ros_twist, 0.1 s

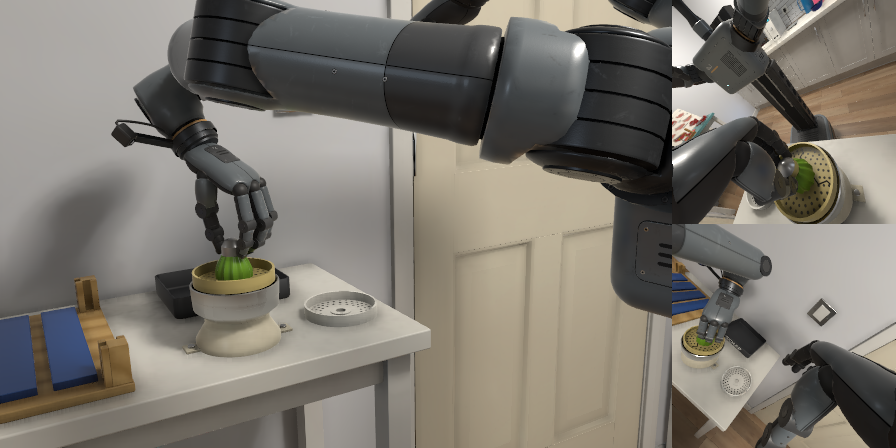R 430 85 313, 0 0 -100, 100 0 0, 96, tips 17 -13 122, 29 106 123, 6 107 125, -18 107 121. L 562 306 136, -1 -1 -100, 88 47 -1, 23, tips 17 -28 124, 25 -68 125, 6 -66 124, -14 -65 121. Base. Camera -194 646 344, 81 -54 -22, -56 -82 -4

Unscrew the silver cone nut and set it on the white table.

right_twist: {linear: {x: 0.000, y: 0.000, z: 0.000}, angular: {x: 0.00, y: 0.00, z: 0.00}}
right_gripper: {position: 0.096}
right_thumb: {thumb_x: 0.000, thumb_y: 0.000, thumb_z: 0.000}
right_index: {index_x: 0.000, index_y: 0.000, index_z: 0.000}
right_middle: {middle_x: 0.000, middle_y: 0.000, middle_z: 0.000}
right_ring: {ring_x: 0.000, ring_y: 0.000, ring_z: 0.000}
left_twist: {linear: {x: 0.000, y: 0.000, z: 0.000}, angular: {x: -0.04, y: 0.01, z: 1.14}}
left_gripper: {position: 0.003}
left_thumb: {thumb_x: 0.026, thumb_y: -0.160, thumb_z: -0.102}
left_index: {index_x: -0.011, index_y: 0.098, index_z: -0.039}
left_middle: {middle_x: 0.000, middle_y: 0.052, middle_z: -0.023}
left_ring: {ring_x: 0.000, ring_y: 0.000, ring_z: 0.000}
cmd_vel: {linear: {x: 0.000, y: 0.000}, angular: {z: 0.00}}
